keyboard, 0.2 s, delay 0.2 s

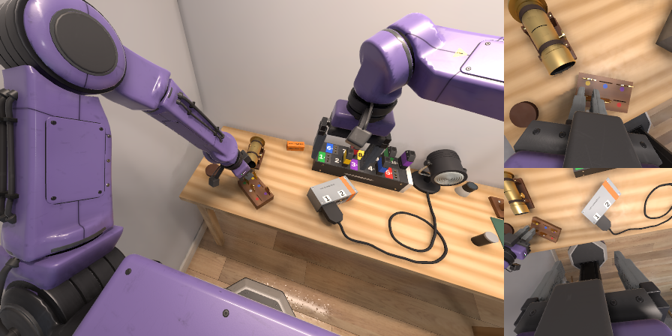R 194 326 277, 0 100 0, 95 0 -31, 94. L -16 571 401, 33 91 23, 57 0 -82, 14. Camera 651, 0 80 60, 100 0 0

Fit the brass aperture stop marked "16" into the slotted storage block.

L> f1 x14
